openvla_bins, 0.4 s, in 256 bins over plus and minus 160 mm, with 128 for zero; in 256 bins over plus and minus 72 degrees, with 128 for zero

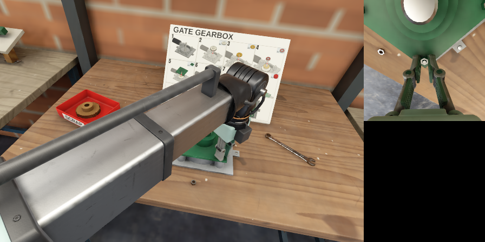R 115 89 576, -6 73 68, 80 -37 47, 12. Base. Camera 512, 6 -73 -68

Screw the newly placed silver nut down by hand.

127 128 128 122 193 187 1 128 128 128
